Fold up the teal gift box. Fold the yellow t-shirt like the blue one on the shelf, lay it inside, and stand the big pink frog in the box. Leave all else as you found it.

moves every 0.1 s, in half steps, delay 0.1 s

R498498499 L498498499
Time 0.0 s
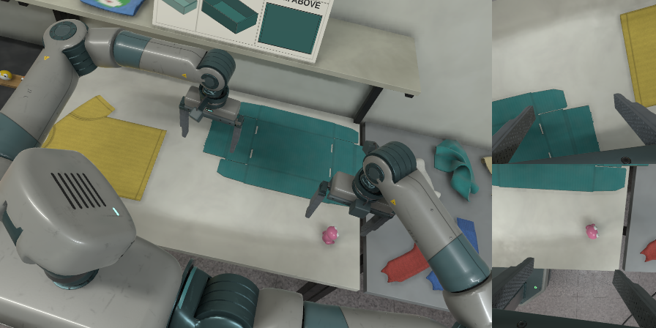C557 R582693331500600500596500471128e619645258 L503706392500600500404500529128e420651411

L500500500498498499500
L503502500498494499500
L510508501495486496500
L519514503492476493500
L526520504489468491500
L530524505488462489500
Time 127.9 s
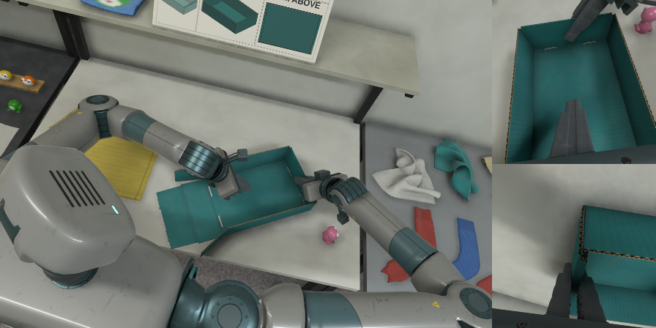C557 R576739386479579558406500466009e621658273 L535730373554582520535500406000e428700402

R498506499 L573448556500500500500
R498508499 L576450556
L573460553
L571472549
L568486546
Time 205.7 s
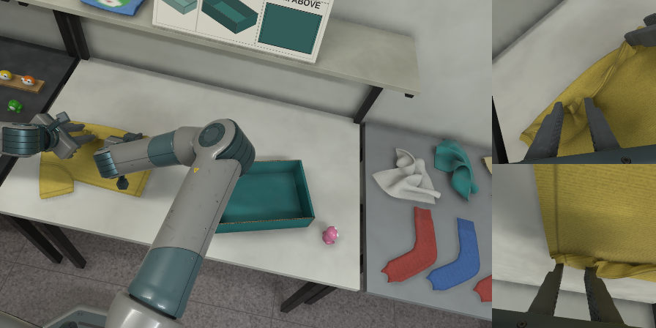C557 R455741416517565574402502520035e509647346 L409738415525572564575527440034e308686364

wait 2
R500496494 L500496494
R499492492 L499492492
R498484485e498488499 L496484486
R497476482e500482497 L495476482
R494468476e501476496 L491468479
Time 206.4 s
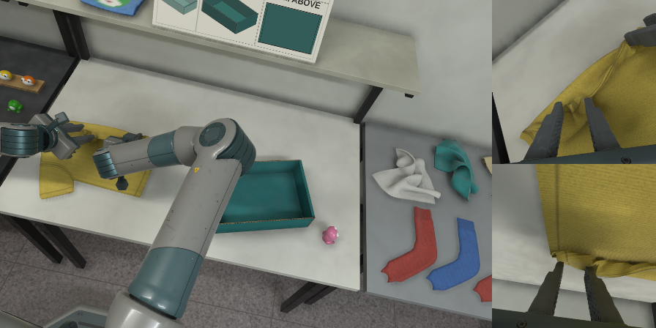C557 R454739415517565575402502520035e510646346 L409737413525572564575527440034e308686364

R495462475e502474494 L490462475
R495458472e504470493 L491458474
R495458472e504470493 L491454474
R495460475e504472493 L494458476
R497466482e502476494 L494464479
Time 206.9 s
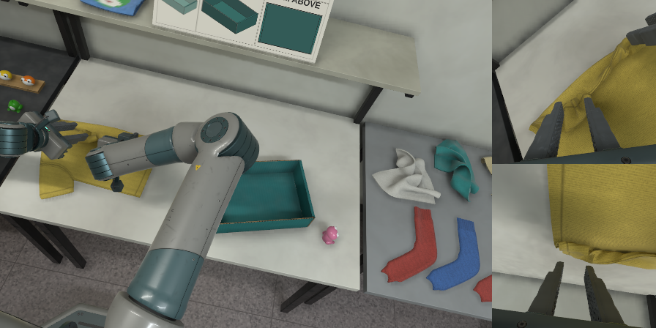C557 R453732409517564575402502520035e510640345 L407729409525572565575527440034e305682364

Re500488497 L496478486
R500488494
hold
hold
hold
R503500503496500502466 L502498504496500499466
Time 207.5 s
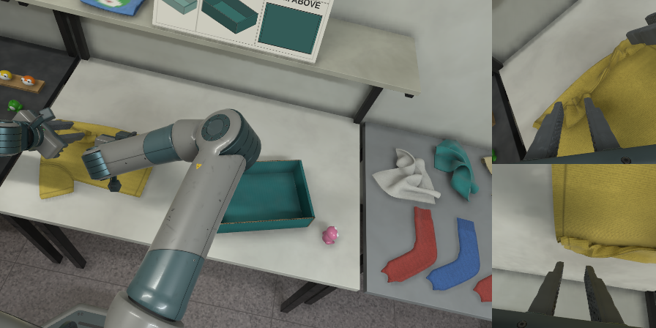C557 R453728408517565574402502520035e510637344 L406725407525572564575527440034e305679364

R506500511490500502500 L504500511491500498500
R510502525479500506500 L507504525482498493500
R515504537472502508500e511482491 L511508536474496490500
R519506546464502511500e507484492 L515510547466494487500
R520506550460504513500e501486496 L516510551462494486500
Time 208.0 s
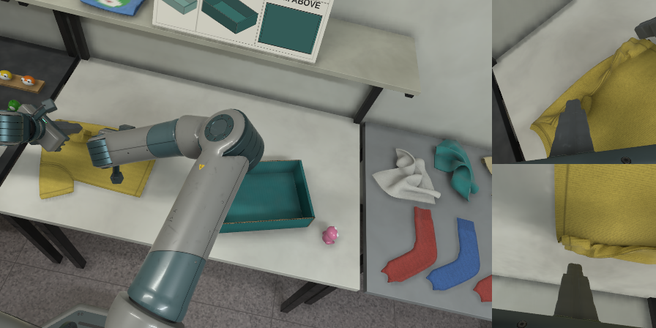C557 R454729411516572568402502520000e512635343 L407726410526577558577520439000e305678364

R519510548457502513500e496500502 L516512551463490491500
R516514543457502513500e485516511 L513512546463486500500
R514520539455500512500 L511516542465482509500
R514524536457500510500 L510516538467482516500
R511526530460498510500 L509518535467482519500
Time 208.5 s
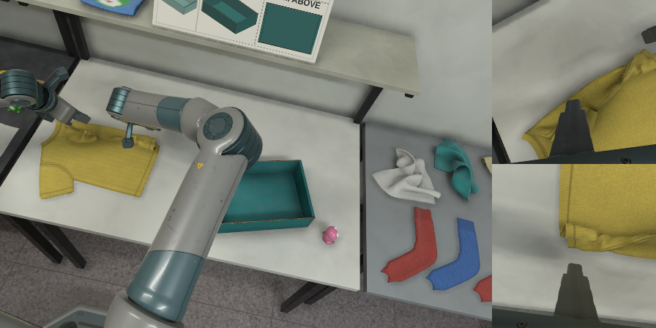C557 R458732421510590541402501522000e510635343 L410729421526589537582500443000e312676368

R507530522462498510500 L506518532467480522500
R504532511467500508500 L504524522469482521500
R502536501469500508500 L504528514471484518500
R501538496471500506500 L500530506474486515500
R500536494473500506500 L499532502477488512500
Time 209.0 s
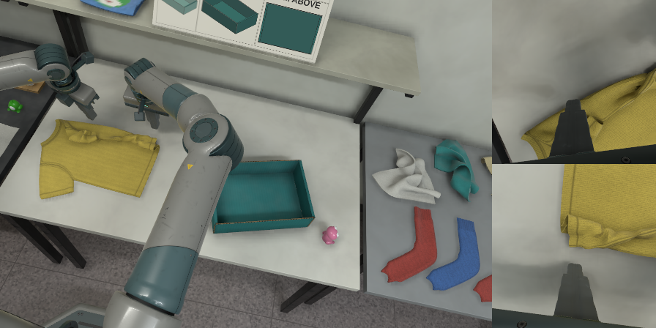C557 R459739426503599514402500522000e503647348 L411735428509598516589499454000e331673375

R498526487478500504500 L498532496480490511500
R496516480483500504500 L497530492482492511500
R495504475487500502500 L496520483488494508500
R495500472490500502500 L495510475
R495492475 L495504469
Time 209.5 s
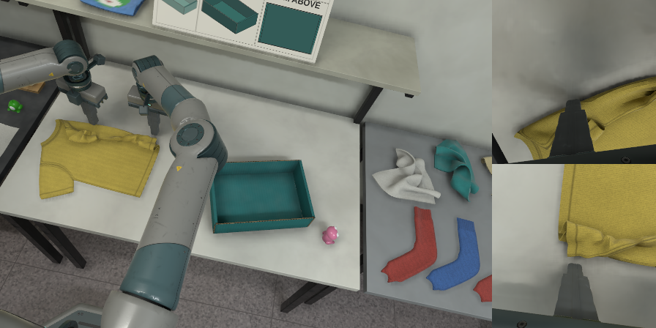C557 R459745424499600498402500521000e497656351 L411742427500600501592500461000e342674376

R494488476 L494502468
R497484479 L492500469
R497486479 L492500469
R497488476 L492498469
R495492475 L491498468
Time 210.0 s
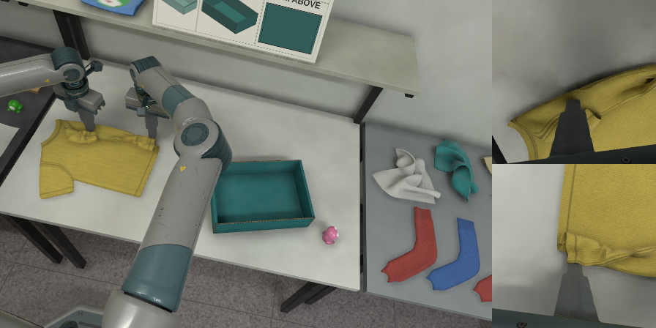C557 R458743420499600495402500522000e499654350 L409742421500600500592500462000e337676375

R495494472499500502500 L491498468
R494496471 L492498469
R496498478 L496498478
hold
hold
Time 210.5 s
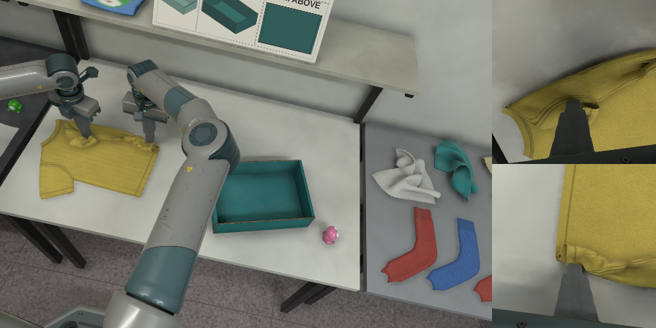C557 R457742414499600495402500521000e503651349 L408743415500600500592500462000e333676375

hold
hold
hold
R498498487 L498498487501500498500
R497498476 L494498476
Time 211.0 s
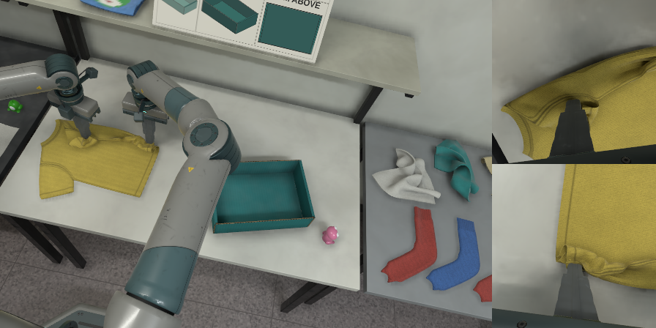C557 R457742414498600495402500522000e503651349 L407743415500600500592500462000e333676375

R495500466503500500500 L491498465504500498500
R493500462504500498500 L490498462e476498495
R492500461504500498500 L489498461504500498500
R492500461504500498500 L489498464
R492502461e511484494 L490498462504500498500
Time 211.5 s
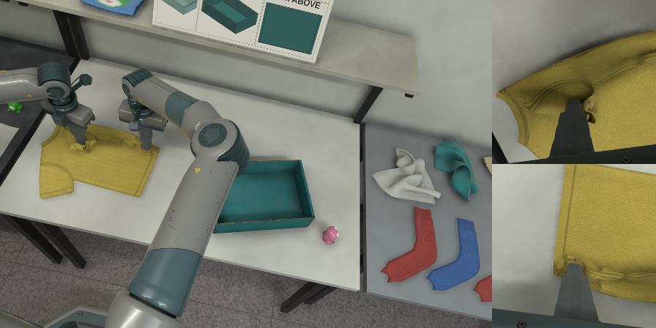C557 R455742407499600497402500522000e507649347 L405743408501600503592500462000e327676373

R492502461503500500500e511484494 L489498464
R493496462506504500500e516482490 L490494462504502498500
R493490462507506498500 L491490465505506497500
R495478464511516496500 L492476467507516495500
R496466465514524496500 L492466467511526494500
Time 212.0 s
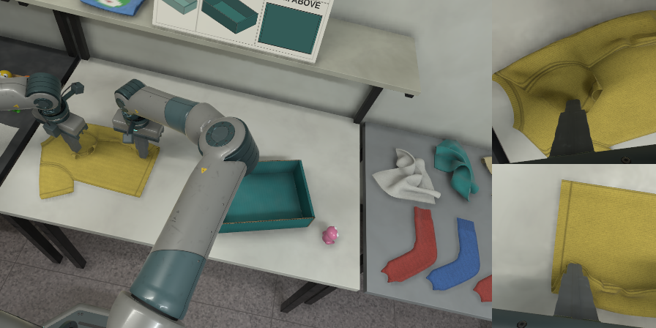C557 R454742399501600501403500524000e511644345 L403742401503600506592500460000e321676372

R498456466515532495500 L491456468511532494500
R498456466515532495500 L494456468512532492500
R495464472512526495500 L495464475510526495500
R497474479508518497500 L497476482507518495500
R499486489504510498500 L498486490
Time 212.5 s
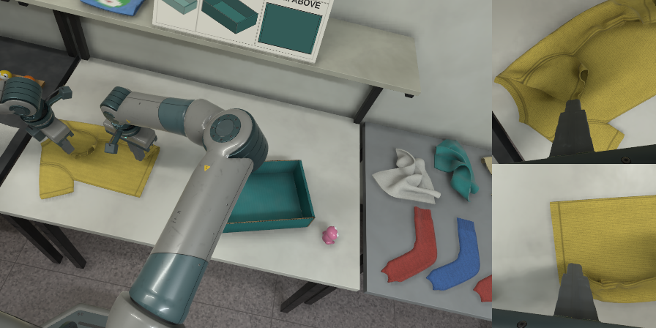C557 R453734393506599512410500543000e513633341 L402734395509599513581500442000e313673369

L500494494501504498500
hold
hold
hold
R500498497500496500532 L500498494499502502532
R500498494500490500500 L498498493499506502500
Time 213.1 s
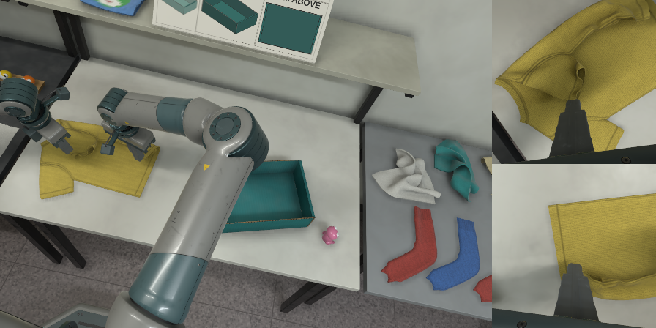C557 R453733392506599512411500546000e513631341 L401733394511598514580500439000e311673368

R499500492500478500500 L496500489499512502500
R499502489500470500500 L495502485500518503500
R501504487500460500500 L493504478499524504500
R500504484499456502500e519508493 L494504473498528506500
R500504484500454503500 L492504472498530506500
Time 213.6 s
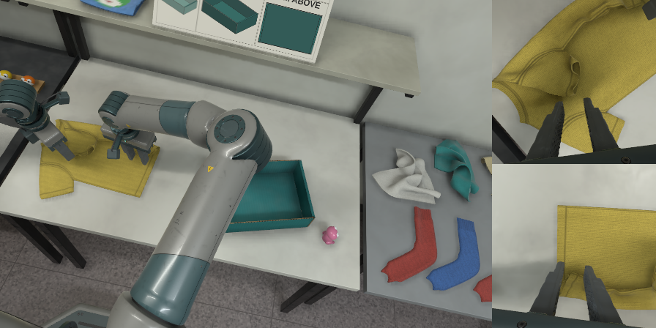C557 R452734391504599513404500528032e515632340 L400734391510599512572501431032e311673368

R499504483500454503500 L491504471498530506500
R499504483500454500500 L489504470498532506500
R500504482500454500500 L489506470498532506500
R499504480500452500500 L491506471496532505500
R500504482499452502500 L491506471496532505500
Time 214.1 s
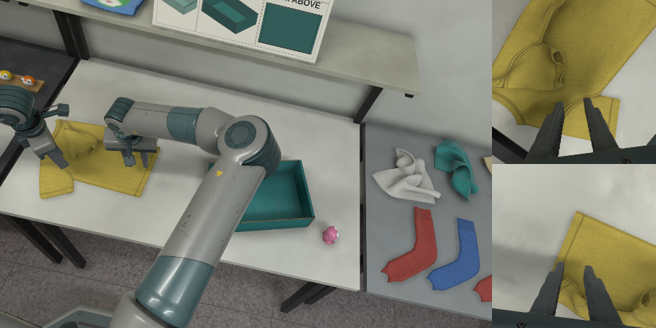C557 R452735387499599513400499493032e520634338 L398735385508599508554503416032e309673367

R500504482499454502500 L491504471498532506500
R500504482499454502500 L491504471498532506500
R499504480502454501500 L491504471498532506500
R499504480502454501500e517510493 L491506471498532506500
R499504480500454500500 L491506471498532506500
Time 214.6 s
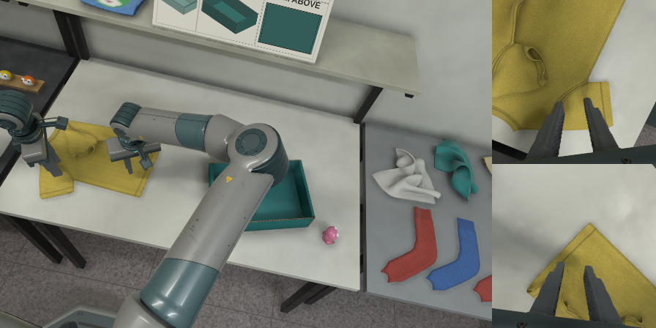C557 R452736384493599512409499459032e524637337 L396737380506600504532502405032e308673367

R499502480499452502500 L489506470498532506500
R499504480499452502500 L489506470496532507500
R501504480499454502500 L489506470496532507500
R501504480500454500500 L491506471498532506500e506494502
R501504477500454500500 L492506472496532505500
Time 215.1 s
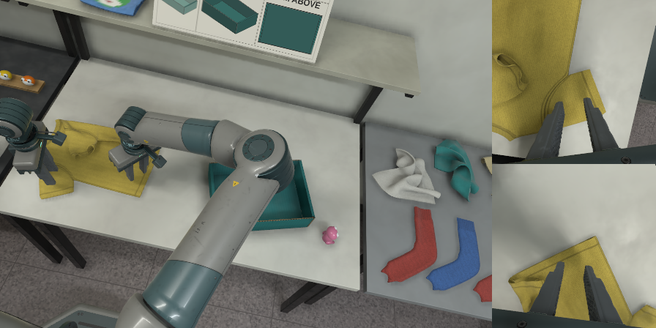C557 R452738380489599508428498430032e528639335 L394738374502600501508501400032e308673367

R500504476500452500500 L493510475497530503500
R501504477499454502500 L494516479499528502500
R500510479502454501500 L496520483500526500500
R500516479502456501500e506514500 L498520485500522500500
R497522479503460500500e500514503 L498518487500518500500
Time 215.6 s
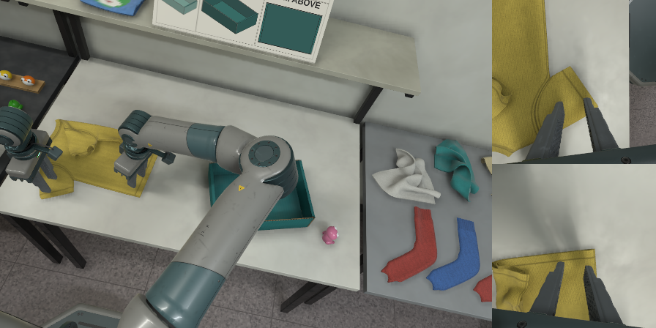C557 R452739376487599504456498410032e530642334 L393742369500600500487500401032e308674367

R496524480504464498500 L498516490500512500500
R495522485504474498500 L498514493500508500500
R496518489503482500500 L500510494
R499514492 L500506497
R501512496500494500500 L500506497500502500500
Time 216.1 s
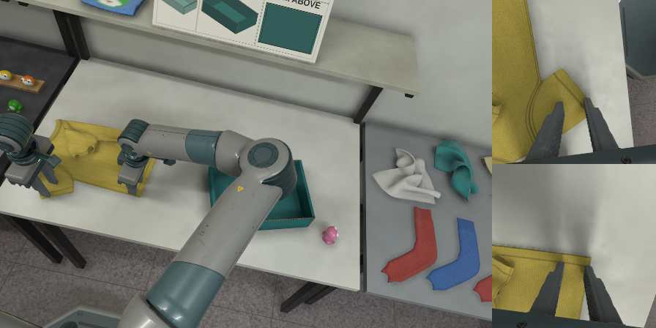C557 R451744373486599503477500403032e530644335 L392745368500600500479500402032e308676366

R503510497
R501508498 L500504497
hold
hold
hold
hold
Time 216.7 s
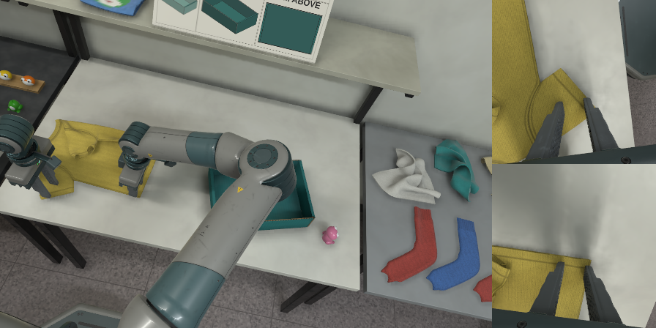C557 R451746372486599503479500402032e531646335 L392746368500600500478500402032e308676366

R500502497500500500497 L501502498500500500497
hold
R500502497500500500497 L500502497500500500497
hold
R500502497500500500497 L498502499502500501497
hold
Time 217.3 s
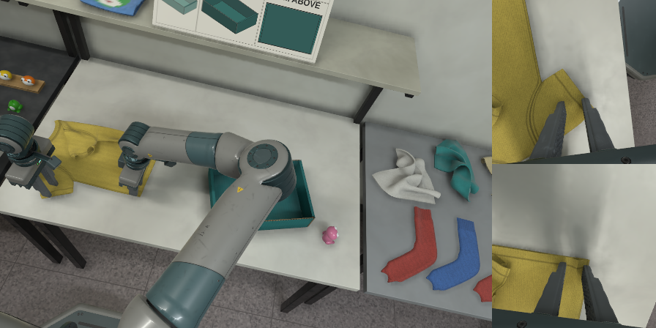C557 R451746372486599503479500402026e530646335 L392746368500600500478500402026e308676366

R500502497500500500497 L500502500500500500497
hold
R500502497499502502497 L500502500500500500497
hold
R500502497500500500497 L500502497502500501497
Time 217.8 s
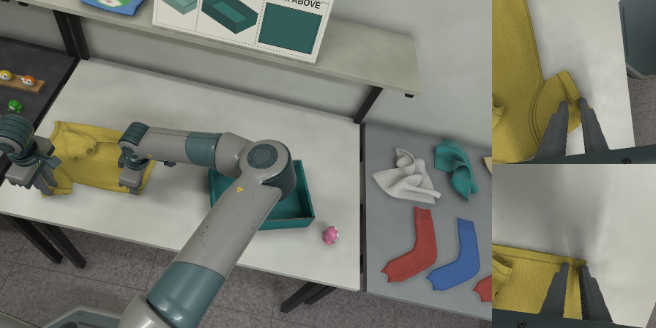C557 R451746372486599503479500402018e530646335 L392746368500600500478500402019e308676366

R500502497500500500500
R500502497500500500497 L500502497500500500497
hold
R500502497500500500497 L500502500500500500497
hold
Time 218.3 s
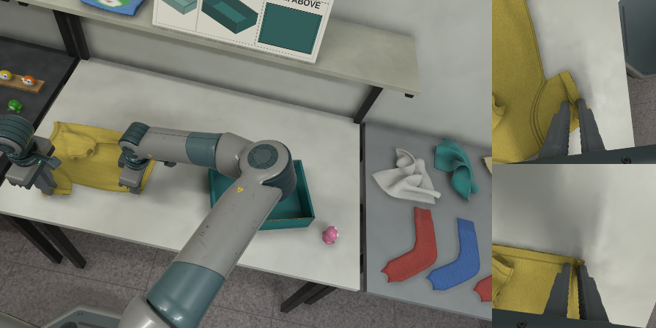C557 R451746372486599503479500402013e531646335 L392746368500600500478500402013e308676366

R500502497500500500497 L500502500500498500497
hold
R501502498500500500497 L500502497500500500497
hold
hold
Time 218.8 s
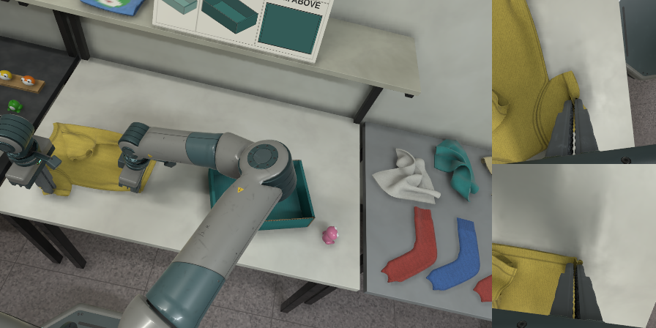C557 R451746372486599503479500402004e531646335 L392746368500600500479500402004e308676366

hold
hold
R500502497500500500507 L501502498500500500507
hold
hold
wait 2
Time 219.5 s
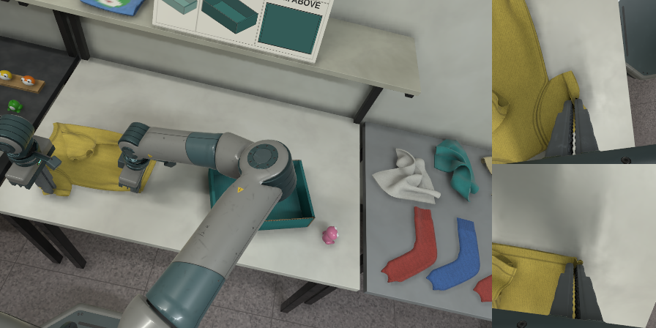C557 R451746372486599504479501402005e531646335 L392746368500600500478500402004e308676366

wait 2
R501500498497502500500 L500496500499498502500
R500498500494502500500 L502490501496498502500
R500496500493500502500 L502484504494500500500
R500494500492500503500 L502478507494500500500
R502492501492500503500 L502474510493500502500
R500492503490500502500 L504470511492500503500
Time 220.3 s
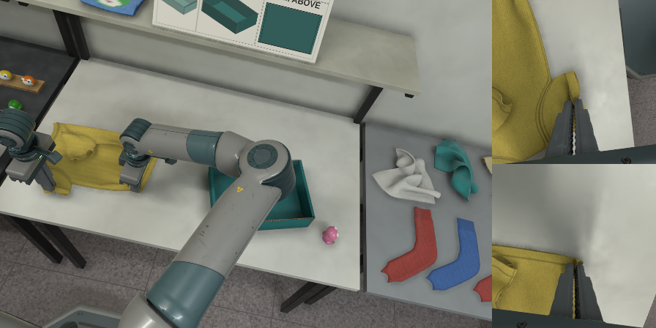C557 R451745373485599499479496402004e530646335 L393743369500600497479497402004e308675367

R502490504490500502500 L505468515492500503500
R502490504489500501500 L506468521490500502500
R502490507487500502500 L506468524490500502500
R502490507487500502500 L508468528490500502500
R502490510486500504500 L506470532490500502500
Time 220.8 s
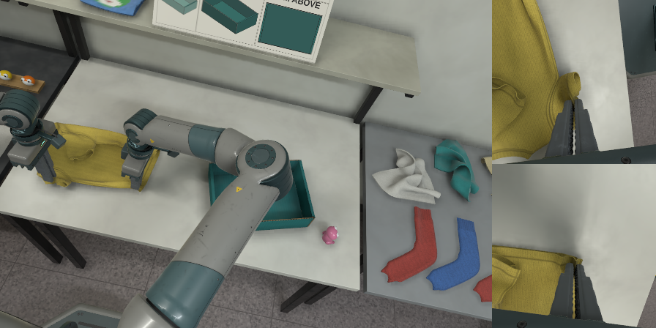C557 R452743374484598491479487403004e529648336 L394737373498599490479489403004e311672368

R502490510486500504500 L510472538489500504500
R504490511486500504500 L511474542489500504500
R504492511486500504500 L512476545489500504500
R505492512486500504500 L510482549489500504500
R504494514486500504500 L510486549487500502500
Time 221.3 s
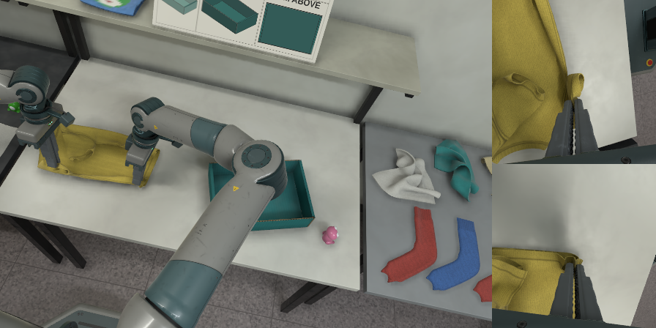C557 R452742377481596481479477405004e528650337 L396732382495598481479480404004e316669371

R504494514485500502500 L510490549487500502500
R504496514485500502500 L512494550489500504500
R502496513485500502500 L512500550490500502500
R502498513487500502500 L512504547490500502500e553496515
R504498511487500502500 L509508545490500502500e552490513
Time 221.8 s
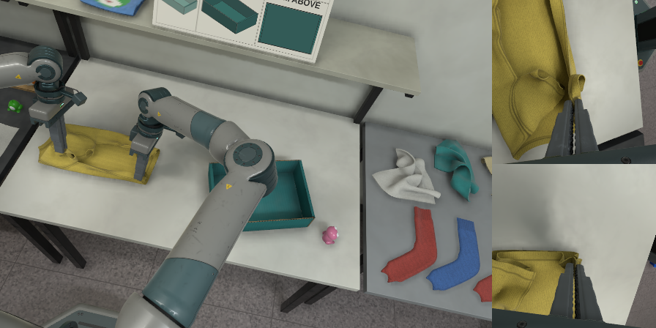C557 R453741380479593470480465408004e524654340 L398730393494596471480471407004e325668374

R504500511487500502500 L509512542489500504500e553480512
R502500510486500504500e469518518 L510514538490500502500
R502500510486500504500e471522515 L508518533490500502500
R502500507487500502500e470520516 L506516529490500502500
R500502506487500502500 L506520524492500503500
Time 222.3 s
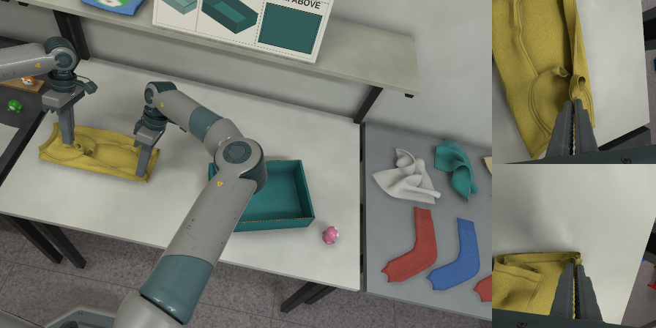C557 R454741383477589460481456412004e519657343 L400733402492593463480462410004e336666376

R502502504489500501500 L504520520492500503500
R502502504490500502500 L504520517493500502500
R502502501490500502500 L502518513493500502500
R500502500493500502500 L501516508493500502500
R501500498493500502500 L502514504
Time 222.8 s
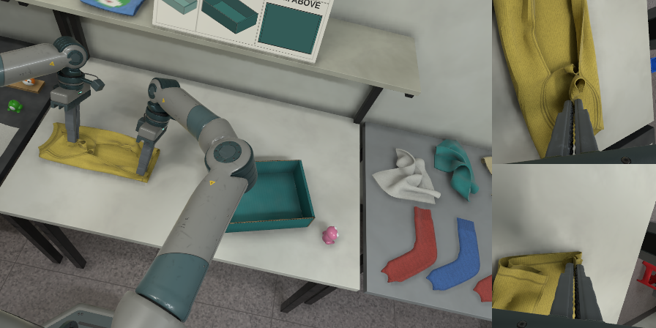C557 R454742384475585453482448416004e514661345 L401738406491590457481456412004e344669377

R500500500494500500500 L503512503496500502500
Le523502501
L500502500
hold
hold
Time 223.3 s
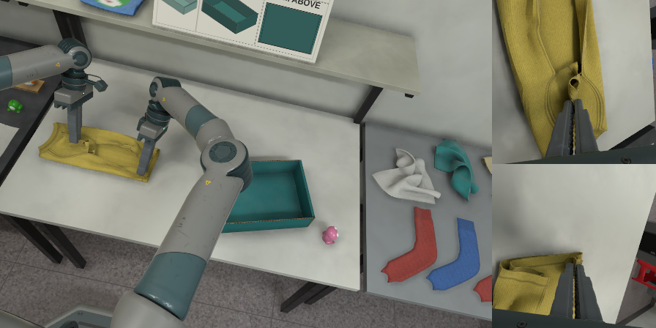C557 R454742384475583450482446418004e512663346 L401740407490588454482453414004e348670377

R500498497
hold
hold
L498498499
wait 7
R500498497500500500516 L500500497498500499520
hold
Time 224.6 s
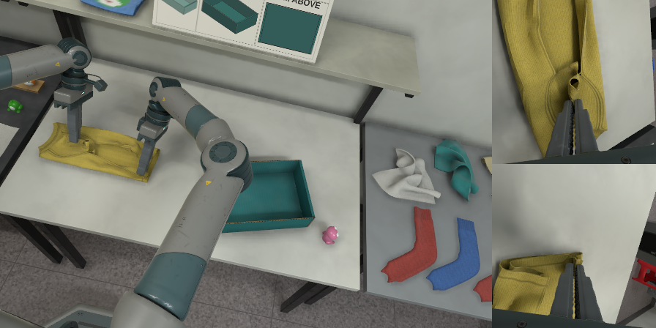C557 R454742384475583450482446418004e512663346 L401740407490588455482453413004e348670377

hold
hold
hold
R500498500503500500500 L500496500504500501500
R500496503507500498500 L502496504508500499500
R502494507514500496500 L504494511513500498500
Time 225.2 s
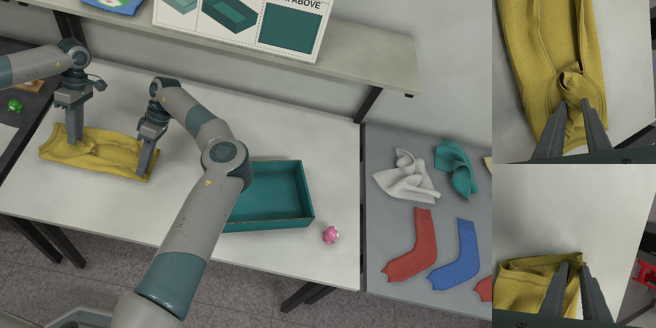C557 R454742384475583451482446418020e512663346 L401740408490589455481454413024e349670377

R503494508520500496500 L505496512517500496500
R505496512528500495500 L508496518521500494500
R504498514532500494500 L509500521527500494500
R505500518539500492500e530458484 L512502526532500494500
R504500520540500490500 L515502529536500492500
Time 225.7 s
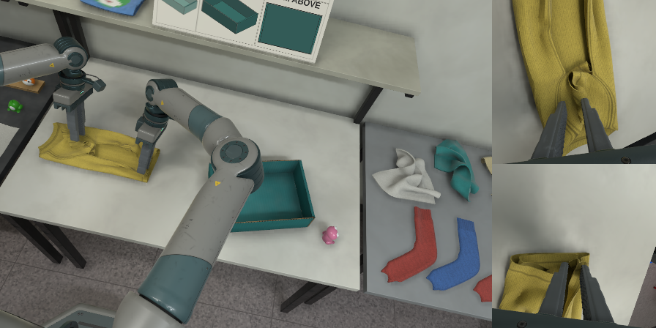C557 R455742387478592466480462410020e517658344 L403740412493595468480467408024e344668377

R504498522542500491500 L514500533536500492500
R505496525539500492500 L515496534532500491500
R502490525534504495500 L509492535527498494500
R497482521527510494500 L509488532524496494500
R490470515518518497500 L499478526518486497500
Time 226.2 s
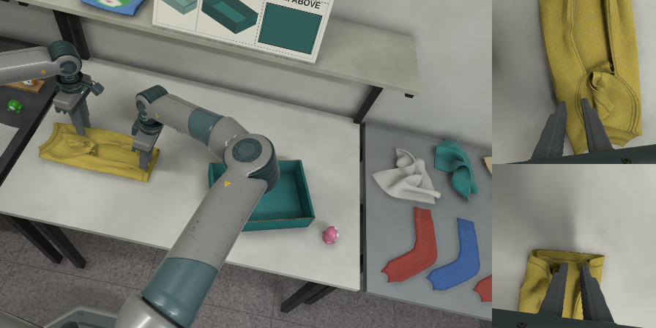C557 R455742393484599494478490403020e523649340 L405740419498600491479491403024e337665376

R485462508511524496500 L490468518513476498500
R483458504507528498500 L483460514507470498500
R482458503505530497500 L481458513506468500500
R485464502504526498500 L484466510503472500500
R487472502504518498500 L489474506503480500500
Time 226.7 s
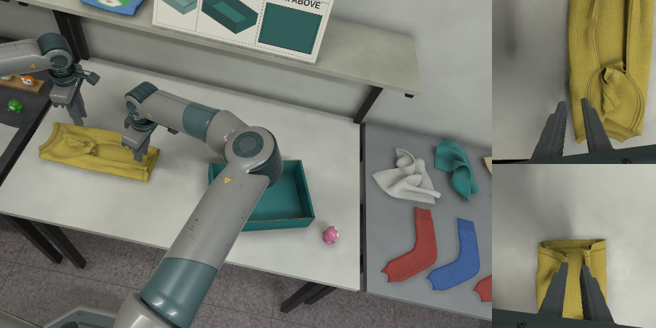C557 R452734395487599504460499408020e523641338 L403733423500600499497499400024e333662376

R492482501503510500500 L493484502500488500500
hold
L500496497500498500500
R501498498
hold
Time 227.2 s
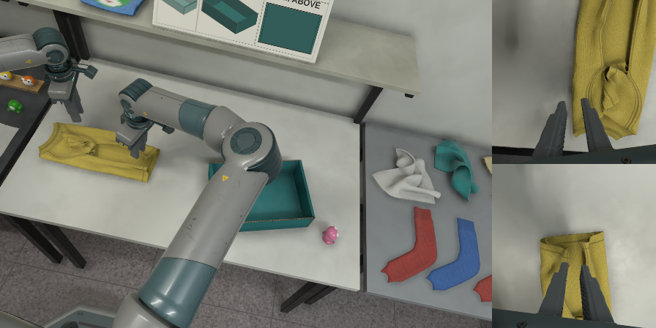C557 R451731395488599507454500411020e522638338 L402731424500600500505500400024e332660375

hold
hold
R497498497501496498514 L498498499500496500510
R491498495503490497500 L498500499500492500500
R482496493504480493500 L494500500500482500500
R477496490506472490500 L490500499501474498500
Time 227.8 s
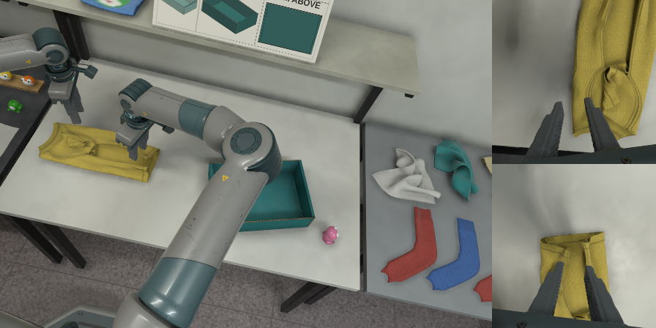C557 R451731395488599507456501410034e521638339 L402731424500600500507500400034e332660375

R470496489509464487500 L487500499500464497500e493498499
R466496487510460485500 L487502499500460497500
R464496487509458484500 L486502501500456497500
R464496487509456484500 L484504500500456497500
R464496487509456484500 L484502500500456497500
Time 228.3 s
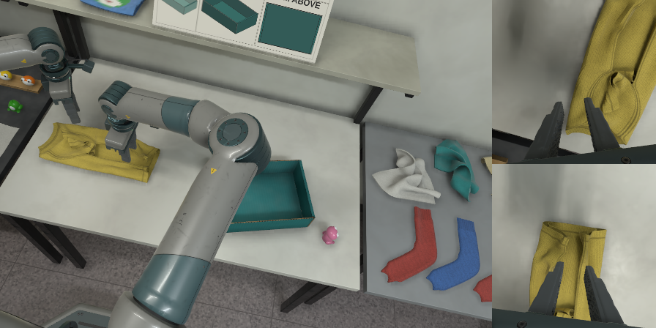C557 R445731393495599510480509402034e515635341 L400732425502600500531499405034e329660375

R464496487510456485500 L484502500500456497500
R464496487510458485500 L486500501500456497500
R464496487510456485500e455484512 L484502500500456497500
R464496487510456485500 L484502500500458497500
R461496487510456485500 L484502500500458497500
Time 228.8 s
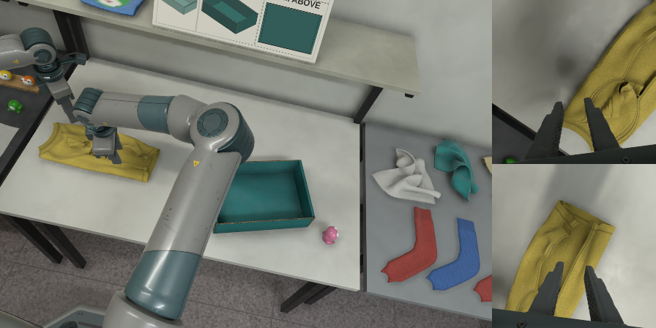C557 R437730391502599517514517402034e506632344 L396733425504600500560498420034e325660374

R462496486510458485500 L484502500501456498500
R462494486509458484500 L484502500501456498500
R462494486509458484500 L484502497500456497500
R462496486509456484500 L484502497500458497500
R462496486510456485500 L484502497500458497500
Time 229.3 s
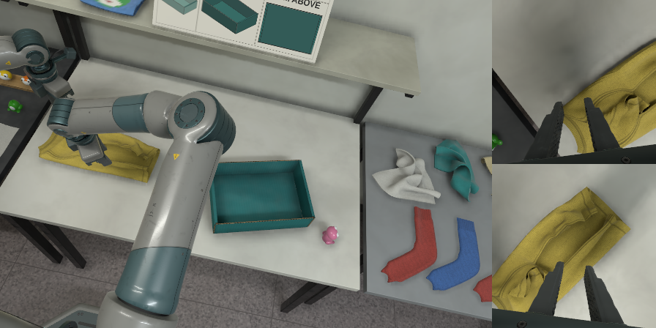C557 R428730388507596526546520414034e497629346 L393734425505600502583497444034e321661373

R461496487510456485500 L486502498500460497500
R457496489510456485500 L489502498500466497500
R451498492509458484500 L490504496501474498500
R438502501504462483500e427500511 L491508495500482500500
R426506515502466483500e412508513 L492510493
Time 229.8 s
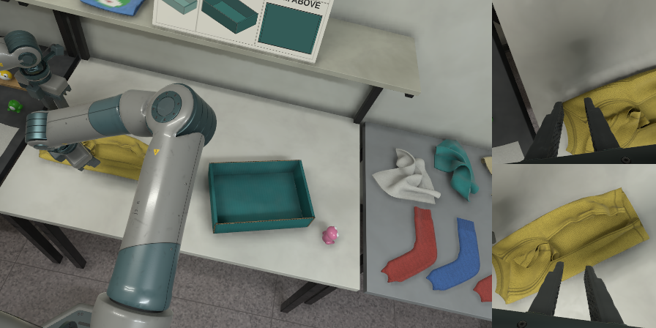C557 R419729386508593535574518435034e487626347 L389735425507600503595495469034e317662371

R415510524499470483500 L495510493500494500500
R413512527499470483500 L497510495
R412512524499470483500 L498510493500496500500
R412510524499470483500 L498510493
R415510524498472485500 L498510493
